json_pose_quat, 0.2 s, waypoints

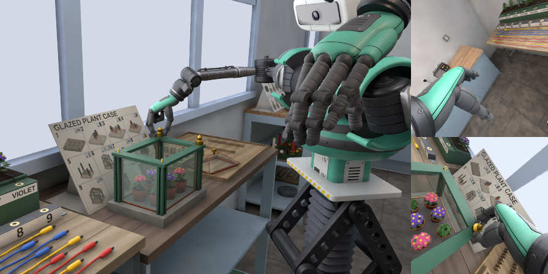R 434 -398 210, -1 0 -100, 100 -8 -1, 16, tips 15 31 124, 23 64 125, 6 61 125, -10 41 58, -21 41 52. L 299 484 451, 0 1 -100, -91 -42 0, 96, tips 15 12 123, 21 -106 124, 4 -106 125, -13 -107 122, -28 -104 102. Base. Camera 528 887 550, -19 -95 -26, -98 18 5
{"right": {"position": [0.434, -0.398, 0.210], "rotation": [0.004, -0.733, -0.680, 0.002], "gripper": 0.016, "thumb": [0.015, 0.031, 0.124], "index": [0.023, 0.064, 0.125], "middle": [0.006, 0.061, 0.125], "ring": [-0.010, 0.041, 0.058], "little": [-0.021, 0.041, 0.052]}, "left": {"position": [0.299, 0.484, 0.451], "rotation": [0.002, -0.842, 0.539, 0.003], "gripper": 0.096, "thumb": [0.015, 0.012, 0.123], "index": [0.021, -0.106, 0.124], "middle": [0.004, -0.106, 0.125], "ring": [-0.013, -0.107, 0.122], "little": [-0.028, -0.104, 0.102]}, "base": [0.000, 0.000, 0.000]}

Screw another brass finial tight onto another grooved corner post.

{"right": {"position": [0.436, -0.397, 0.210], "rotation": [0.001, -0.878, -0.478, 0.003], "gripper": 0.001, "thumb": [0.018, 0.048, 0.119], "index": [0.022, 0.053, 0.122], "middle": [0.006, 0.054, 0.122], "ring": [-0.010, 0.041, 0.057]}, "left": {"position": [0.299, 0.485, 0.450]}}
